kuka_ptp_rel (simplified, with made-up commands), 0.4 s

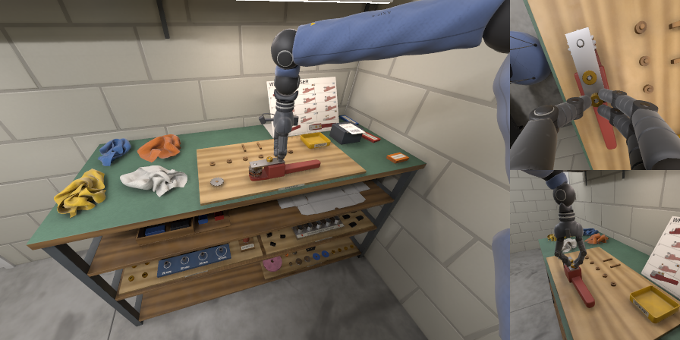R joints 122 34 -116 104 -77 23 167, 763 -189 106, 0 0 -100, 98 -18 1, 10, tips 0 -18 177, 15 15 178, -15 16 178. Torso joints 521. Camera 143 -15 511, 79 -9 -60, -12 -99 0

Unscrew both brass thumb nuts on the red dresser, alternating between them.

PTP_REL {A1 4.16, A2 -1.54, A3 -6.62, A4 0.51, A5 5.73, A6 2.62, A7 -38.70}
GRIP(0.0)
